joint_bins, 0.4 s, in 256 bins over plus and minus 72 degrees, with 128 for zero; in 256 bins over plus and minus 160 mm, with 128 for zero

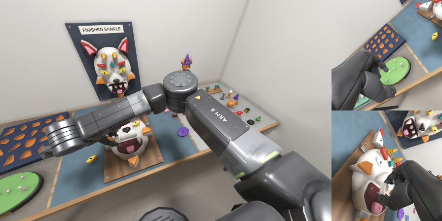R joints 97 -5 -98 93 60 -107 91, 424 65 123, -2 -38 -93, 100 -5 0, 15, tips 15 26 124, 15 67 125, 6 45 63, -10 43 56, -22 42 51. L joints 86 118 -64 137 93 -67 23, 273 420 224, 0 0 -100, -100 0 0, 24, tips 15 -20 124, 15 -74 125, 6 -44 74, -10 -40 66, -21 -39 59. Torso joints 292. Base. Camera 89 -25 549, 69 -27 -68, -35 -94 2

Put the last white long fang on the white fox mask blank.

128 128 128 128 128 128 128 1 128 128 128 128 128 128 128 128 128 128 128 128 128 128 128 128 128 128 128 128 128 128 65 128 128 128 128 128 128 128 128 128 128 128 128 128 128 128 128 127 128 127
